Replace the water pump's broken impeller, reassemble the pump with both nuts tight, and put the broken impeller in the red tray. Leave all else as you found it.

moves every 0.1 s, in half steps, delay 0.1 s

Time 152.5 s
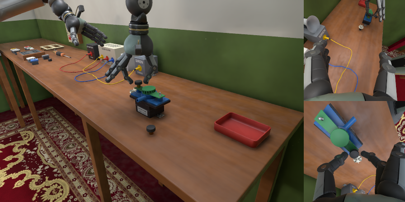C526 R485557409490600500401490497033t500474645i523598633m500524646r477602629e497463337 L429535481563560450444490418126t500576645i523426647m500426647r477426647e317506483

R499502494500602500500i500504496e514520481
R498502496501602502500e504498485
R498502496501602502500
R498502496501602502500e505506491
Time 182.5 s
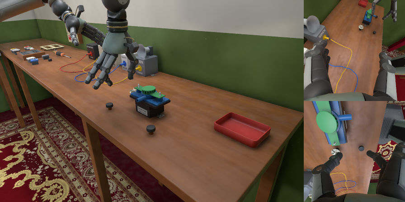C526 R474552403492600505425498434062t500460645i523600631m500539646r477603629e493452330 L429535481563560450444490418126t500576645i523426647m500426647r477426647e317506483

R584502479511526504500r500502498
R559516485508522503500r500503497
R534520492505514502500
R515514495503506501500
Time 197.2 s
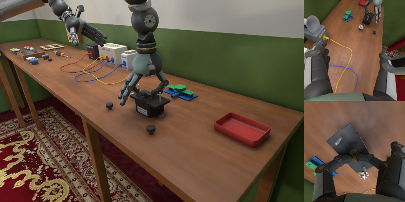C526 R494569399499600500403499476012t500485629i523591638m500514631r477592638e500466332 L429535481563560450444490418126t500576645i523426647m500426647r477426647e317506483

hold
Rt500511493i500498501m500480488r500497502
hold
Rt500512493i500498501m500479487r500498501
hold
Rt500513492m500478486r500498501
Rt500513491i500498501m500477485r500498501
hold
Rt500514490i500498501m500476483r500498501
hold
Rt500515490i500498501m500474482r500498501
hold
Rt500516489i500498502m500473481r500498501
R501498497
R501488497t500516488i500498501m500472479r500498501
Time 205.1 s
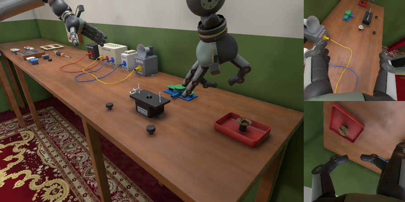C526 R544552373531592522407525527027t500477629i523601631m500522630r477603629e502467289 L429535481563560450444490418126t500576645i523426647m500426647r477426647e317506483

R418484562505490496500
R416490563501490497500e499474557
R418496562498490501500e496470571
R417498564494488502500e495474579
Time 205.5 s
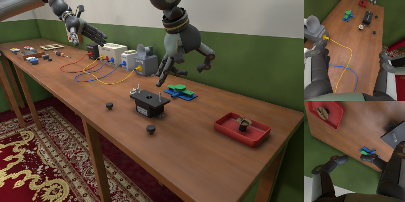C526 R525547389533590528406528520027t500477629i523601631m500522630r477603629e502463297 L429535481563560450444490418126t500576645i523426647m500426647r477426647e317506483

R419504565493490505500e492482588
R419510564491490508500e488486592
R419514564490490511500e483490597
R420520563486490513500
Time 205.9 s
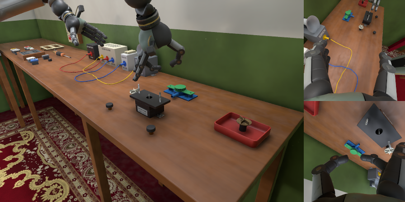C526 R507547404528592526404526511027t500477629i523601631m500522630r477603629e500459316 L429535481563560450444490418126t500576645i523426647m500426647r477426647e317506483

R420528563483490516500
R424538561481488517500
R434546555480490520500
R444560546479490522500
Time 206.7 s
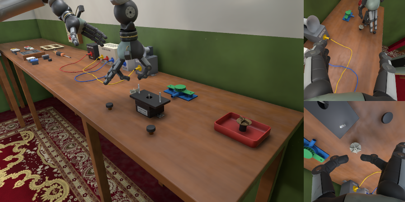C526 R480564426501600502400502494027t500477629i523601631m500522630r477603629e490469355 L429536481563560450444490418126t500576645i523426647m500426647r477426647e317506483

hold
hold
hold
R501508497500494500500
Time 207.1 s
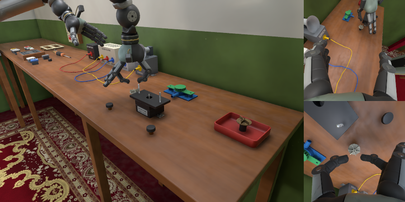C526 R479567426498600500400498493027t500477629i523601631m500522630r477603629e489469356 L429535481563560450444490418126t500576645i523426647m500426647r477426647e317506483

R501514497499486498500
R499520498499480498500
R500522500500476500500
R502522499502480499500
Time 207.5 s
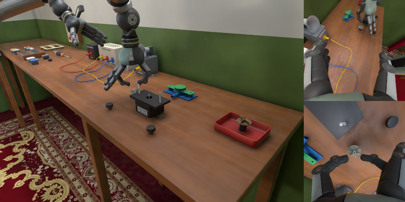C526 R480569426499600499401499484027t500477629i523601631m500522630r477603629e489470357 L429535481563560450444490418126t500576645i523426647m500426647r477426647e317506483

R502522499502488499500t500501500i500502498m500499500
R501522497500494500500t500505500m500495500
R499522498t500508500m500492500
R497514499t500501500m500499500
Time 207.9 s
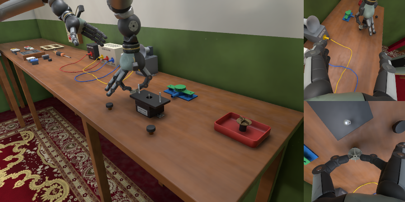C526 R480575426499600499404499473022t500479629i523600631m500519630r477603629e489472358 L429535481563560450444490418126t500576645i523426647m500426647r477426647e317506483

R498506496t500502499i500501499m500496498r500498502
Rt500505497i500499501m500492496r500494505
Rt500509495i500496503m500486493
Ri500494505r500494505
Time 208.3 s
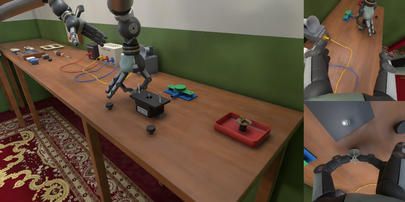C526 R480576426499600499404499473015t500482628i523599633m500515629r477599632e489473359 L429535481563560450444490418126t500576645i523426647m500426647r477426647e317506483

Rt500509496i500493505m500487494r500494505
R499498498i500493505r500493505
R499484498m500486493r500493505
R500464496t500510495i500494504r500493504
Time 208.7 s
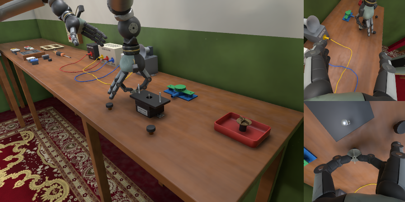C526 R480575426499600499404499473014t500483629i523591639m500515630r477592638e489473359 L429535481563560450444490418126t500576645i523426647m500426647r477426647e317506483

R502442490r500493504
R507428482500498500500
R517424464m500485493r500494503
R527428447500498500500
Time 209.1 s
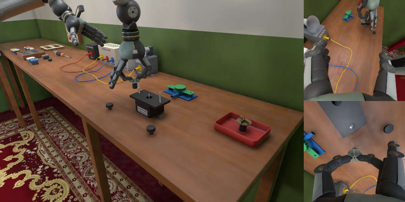C526 R481562424499600500404499472014t500483629i523586642m500515630r477585642e489466355 L429535481563560450444490418126t500576645i523426647m500426647r477426647e317506483

R537444429500498500500m500485492r500495502e519456428
R540468422500498500500t500511494r500496502e522468425
R541494419500498500500
R537518425
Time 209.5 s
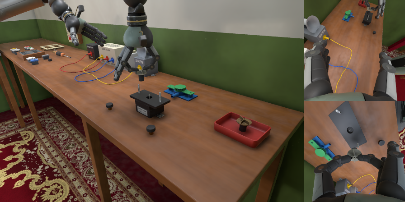C526 R489551408499600500404499471014t500483629i523586642m500515630r477579644e493457339 L429535481563560450444490418126t500576645i523426647m500426647r477426647e317506483

R526530449
R514532472499498498500
R504522489
R498508496500500500500
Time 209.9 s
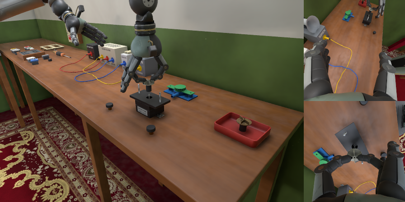C526 R494557399500600500405500470014t500483629i523586642m500515630r477578645e498460329 L429535481563560450444490418126t500576645i523426647m500426647r477426647e317506483

hold
hold
hold
R499506498501500497500
R499510498502500495500
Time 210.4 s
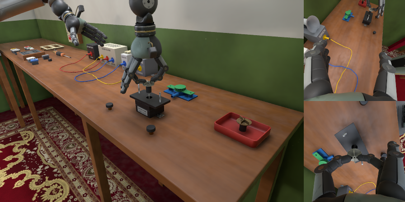C526 R494557399500600500405500470014t500483629i523586642m500515630r477578645e498460329 L429535481563560450444490418126t500576645i523426647m500426647r477426647e317506483

R499512498
R499512498
R499512498
R499512498
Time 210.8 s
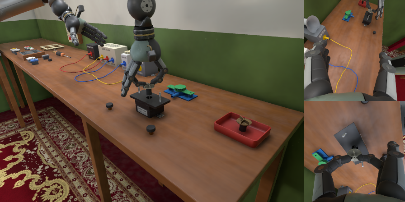C526 R494560399502600501405502470014t500483629i523586642m500515630r477578645e499461329 L429535481563560450444490418126t500576645i523426647m500426647r477426647e317506483

R499516498
R501518497
R500518496
R498500496
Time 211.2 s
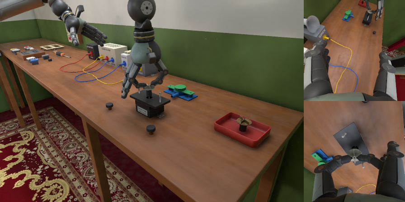C526 R494561399502600501405502470014t500483629i523586642m500515630r477578645e499462330 L429535481563560450444490418126t500576645i523426647m500426647r477426647e317506483

hold
hold
hold
hold
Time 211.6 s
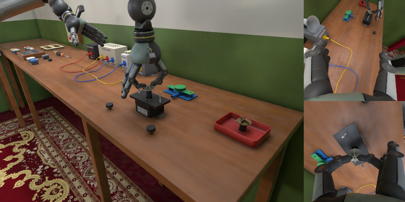C526 R494561399502600501405502470014t500484629i523586642m500515631r477578645e499462330 L429535481563560450444490418126t500576645i523426647m500426647r477426647e317506483

hold
R499502498
R499506498
R498510496
R498516496
R500520496
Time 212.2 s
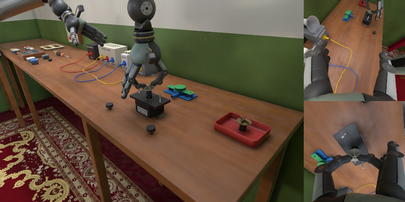C526 R494561399502600501405502470014t500484629i523586642m500515630r477578645e499462330 L429535481563560450444490418126t500576645i523426647m500426647r477426647e317505483

R500524496
R500526496
R500528496
R498530496
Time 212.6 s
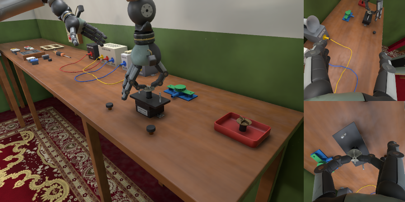C526 R494563400502600501405502470015t500483629i523586642m500515629r477578645e499463330 L429535481563560450444490418126t500576645i523426647m500426647r477426647e317506483

R498530494
R498530494
R498530494
R498532496
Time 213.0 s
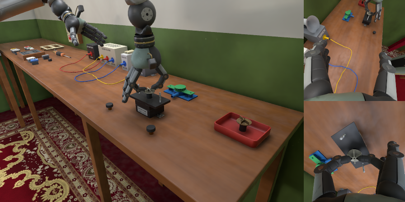C526 R494565400502600501405503470015t500483628i523586642m500515628r477578645e500465330 L429535481563560450444490418126t500576645i523426647m500426647r477426647e317506483

R498532496
R498532496
R498532496
R498534496
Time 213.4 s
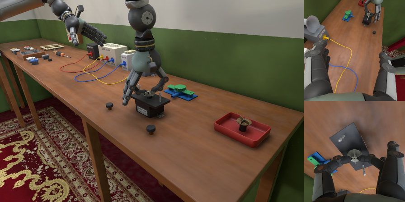C526 R494567399502600501405503470015t500483628i523586642m500516628r477578645e500466331 L429535481563560450444490418126t500576645i523426647m500426647r477426647e317506483

R498532496
R499532498
R499532498
R499502498500500500500
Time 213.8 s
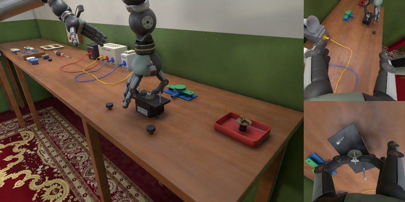C526 R494570399502600501405503470015t500484627i523586642m500516627r477578645e501468331 L429535481563560450444490418126t500576645i523426647m500426647r477426647e317506483

hold
hold
hold
hold
